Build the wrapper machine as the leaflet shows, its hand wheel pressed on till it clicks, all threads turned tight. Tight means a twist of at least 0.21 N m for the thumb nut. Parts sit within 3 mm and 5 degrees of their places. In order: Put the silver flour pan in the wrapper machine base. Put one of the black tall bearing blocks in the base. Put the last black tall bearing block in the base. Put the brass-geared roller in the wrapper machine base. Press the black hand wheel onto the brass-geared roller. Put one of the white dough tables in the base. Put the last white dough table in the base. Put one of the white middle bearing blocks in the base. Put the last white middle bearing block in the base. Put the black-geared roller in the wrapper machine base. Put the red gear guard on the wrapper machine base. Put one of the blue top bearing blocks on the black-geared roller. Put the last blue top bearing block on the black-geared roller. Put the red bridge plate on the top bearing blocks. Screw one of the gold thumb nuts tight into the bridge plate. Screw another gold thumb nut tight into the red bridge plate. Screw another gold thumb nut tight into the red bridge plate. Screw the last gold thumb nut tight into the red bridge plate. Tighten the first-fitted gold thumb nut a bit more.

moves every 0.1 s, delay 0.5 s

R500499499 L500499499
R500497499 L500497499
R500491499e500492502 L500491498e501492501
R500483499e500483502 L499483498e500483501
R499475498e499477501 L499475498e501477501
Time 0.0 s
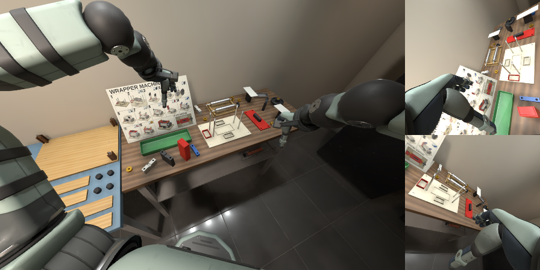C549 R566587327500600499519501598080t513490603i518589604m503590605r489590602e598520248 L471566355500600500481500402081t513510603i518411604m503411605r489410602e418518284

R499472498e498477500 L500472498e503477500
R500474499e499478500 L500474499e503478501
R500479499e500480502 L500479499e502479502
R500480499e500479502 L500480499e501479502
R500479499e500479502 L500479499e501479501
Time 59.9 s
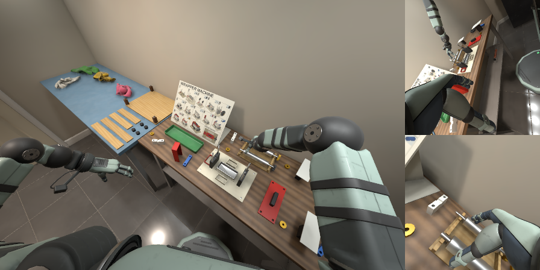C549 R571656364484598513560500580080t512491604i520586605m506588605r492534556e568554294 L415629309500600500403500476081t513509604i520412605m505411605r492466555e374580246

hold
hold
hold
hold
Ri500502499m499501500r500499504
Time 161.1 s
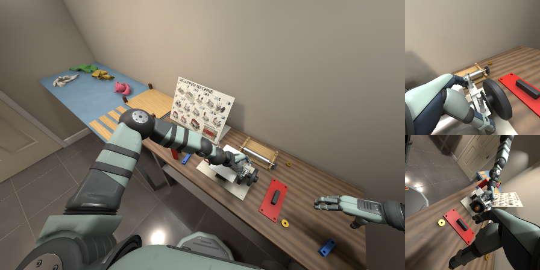C549 R605624272499600500419499559080t512490603i518589604m504589605r489564603e620581199 L550643323545582466440500420081t513507604i520414605m506414605r492464547e453565318

R498500501500501500500t500510501i500491501m500490500r500489500 L498486499
R497501503500503500500t500511500i500490500m500489500r500489500 L498473499t500501500i500499500m500498501r500501503
R494503512500508500500t500511500i500490500m500489500r500495500e501496502 L496464498t500502500r500501504
R489508525500515500500t500503500i500499500m500499500r500497500e503493506 L490460498501502501500i500499500m500499500r500501504e486473495
R484512537499521500500t501515500i500492500m500495500r500497500 L478466497502504502500r500501505
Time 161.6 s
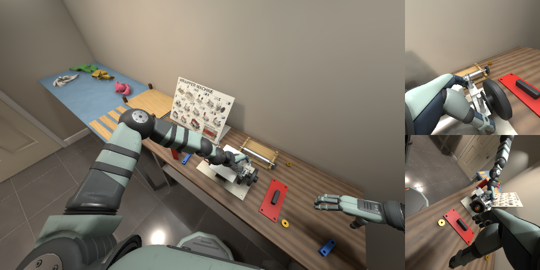C549 R605624272499600500419499559080t513492604i518587605m503588605r490585602e620581199 L550643323545582466440500420081t513507604i520414605m506414605r492464547e453565318

R481515548499527500500t500502500i500498500m500497500 L461477496503506503500r500501504
R479517554500530500500i500497500m500495500 L447489494504507505500i500499500
R478518556500531501500m500498500r500499500 L439496493505509506500
R478517555500531501500i500499500 L436499492505510506500r500500501e448494484
R478517555501532501500 L435499491506510506500
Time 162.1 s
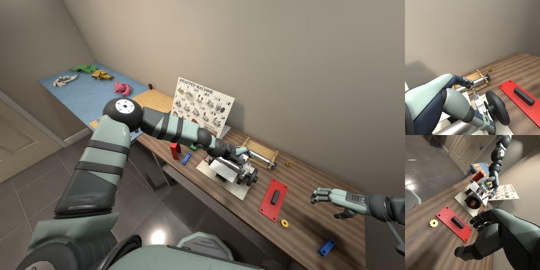C549 R602627280499600499429500571057t513506605i518575606m503575605r490574602e621580200 L547628322544583466439500421081t513509604i520413605m506412606r492465551e449555317

R478517556501532501500 L435499491506509506500
R478517555501532501500 L436499492506509506500
R478517554501531501500 L437500492506510505500
R478518555502532501500 L435500492506510505500
R478517553502531501500e456505574 L435500491506509505500e452518456
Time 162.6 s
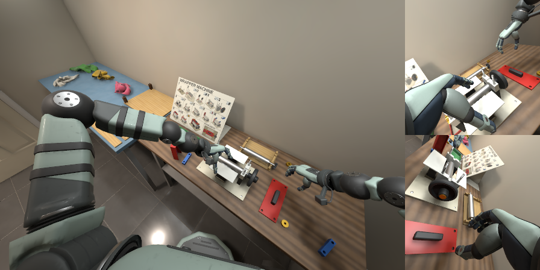C549 R593635305497600498470501595050t513508605i518571606m503571605r490572602e625573220 L521623320533589468429500429081t513509604i520413605m506412605r492466555e426547311

R479515550501529500500e451511565 L436499491507509505500e455526452
R482512541501524500500 L435499491507510505500e458536449
R488508527501516500500 L436499492507510505500e467549452
R494504514501509500500 L437500492507510505500
R499502505501504500500 L437499491508509505500
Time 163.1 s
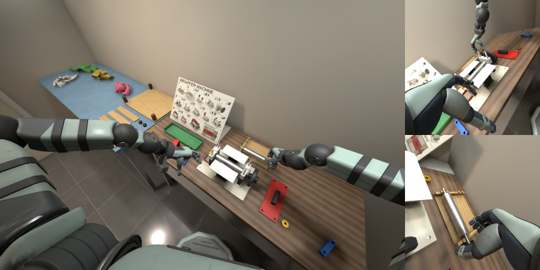C549 R581646337493600501533501594050t513508605i518570606m503571605r490572602e616566259 L484624316518595475417501444081t513509604i520413605m506412605r492466555e397548293

L437499491508509505500e495544467
L435500491507509504500e497522470
L438500491506508504500e497504473
L447499493506507504500e496490480
L459498495505506504500e496483487
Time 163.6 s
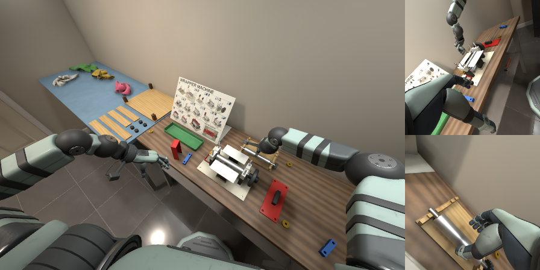C549 R575651353494600504561500579050t513508605i518570606m503571605r490572602e598571282 L450624313508599486409502460081t513509604i520413605m506412605r492466555e377572266

R501499499 L475498497e498485493
L488498499501501502500e499490498
L496499499501501501500e499496501
hold
L501499499
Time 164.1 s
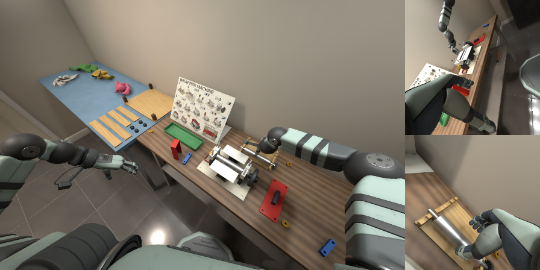C549 R575651354494600505561500579050t513508605i518570606m503571605r490572602e597571283 L419624310502600498403502474081t513509604i520413605m506412605r492466555e375584250

hold
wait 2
R502499499 L502499499
L503499499
hold
hold
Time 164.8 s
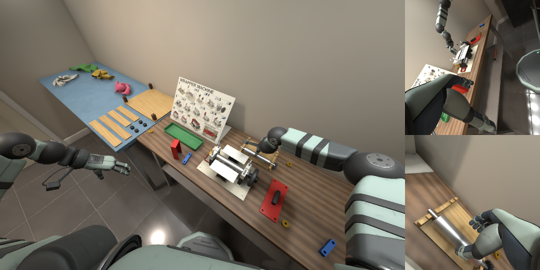C549 R575651354494600505561500579050t513508605i518570606m503571605r490572602e597571283 L414624310500600500403501476081t513509604i520413605m506412605r492466555e374580247

hold
R501502498500501501500
R501505498
R501512499
R500518499500500501500
R499520499
R500517499
